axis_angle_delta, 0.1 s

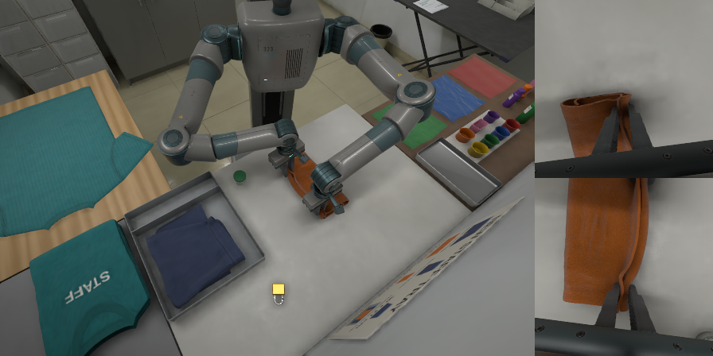R 457 -22 819, -5 11 -99, 42 -90 -13, 18. L 637 63 819, -5 11 -99, 42 -90 -12, 18. Base. Camera 1015 -195 1715, -51 8 -85, 14 99 1

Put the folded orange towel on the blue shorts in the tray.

right position: -0.2 0.4 -0.3; rotation: -0.84 0.54 0.02 0.5; gripper: 1.0
left position: -0.2 0.4 -0.3; rotation: -0.77 0.58 0.25 0.1; gripper: 1.0
base: 0.0 0.0 0.0
